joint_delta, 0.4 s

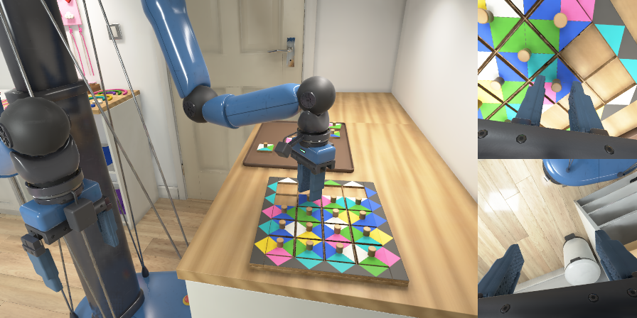R joints 8 -26 140 0 -114 -8, 258 -239 84, 0 0 -100, 0 100 0, 94. L joints -7 12 95 0 -108 61, 503 165 43, -1 0 -100, -81 58 1, 33. Torso joints 691. Base. Camera 672 -436 430, -46 77 -44, 87 48 -5

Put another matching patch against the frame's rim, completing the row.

R499500500500500501500 L545471575500454540500 B500500500
